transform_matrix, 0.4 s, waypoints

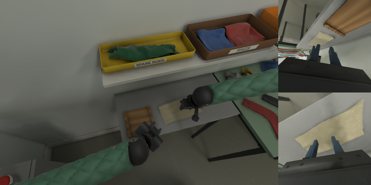R 678 -106 46, 19 1 -98, 15 99 4, 44. L 585 107 123, 49 -54 -69, 84 51 19, 30. Base. Camera 417 211 748, 52 -9 -85, -21 -98 -3
right matrix: -0.970 0.147 0.194 0.678 0.152 0.988 0.009 -0.106 -0.191 0.038 -0.981 0.046; gripper: 0.044
left matrix: -0.248 0.837 0.488 0.585 0.671 0.511 -0.537 0.107 -0.699 0.194 -0.688 0.123; gripper: 0.030
base: 0.000 0.000 0.000

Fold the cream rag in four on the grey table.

right matrix: -0.992 -0.100 0.079 0.694 -0.100 0.995 -0.003 -0.090 -0.078 -0.011 -0.997 0.022
left matrix: -0.247 0.837 0.488 0.585 0.672 0.511 -0.536 0.107 -0.698 0.195 -0.689 0.123
